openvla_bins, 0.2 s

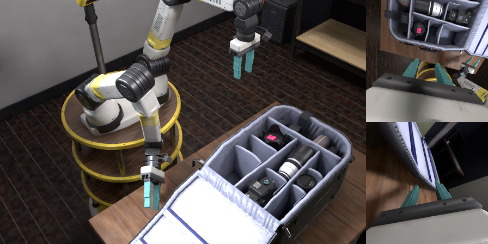R -120 321 1482, 0 92 -38, -46 -34 -82, 50. L 222 -187 1433, 4 74 67, -75 47 -47, 50. Camera 1333, -4 -74 -67

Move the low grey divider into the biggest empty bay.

122 110 102 123 134 131 116 141 163 127 128 127 127 116
